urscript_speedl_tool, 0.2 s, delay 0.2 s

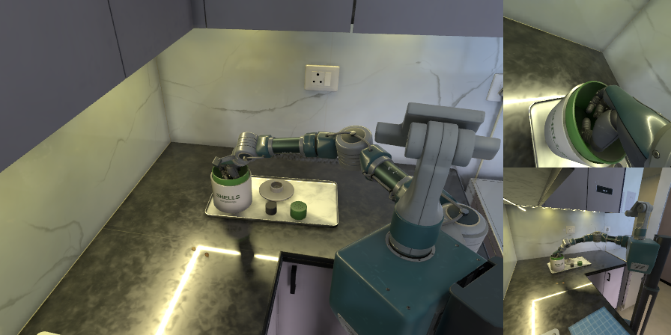R -102 794 1067, 0 100 0, -56 0 83, 3, tips 17 34 106, 18 60 107, 6 43 74, -10 40 66, -21 39 59. Base. Camera 884, -2 56 83, 100 3 0

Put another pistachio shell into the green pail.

speedl(in_tool([-0.002, -0.001, -0.159, 0.00, 0.00, 0.00]), a=5)
rq_move(247)
set_thumb([0.000, 0.000, 0.000])
set_index([0.000, 0.000, 0.000])
set_middle([0.000, 0.000, 0.000])
set_ring([0.000, 0.000, 0.000])
set_little([0.000, 0.000, 0.000])
set_base([0.000, 0.000, 0.00])
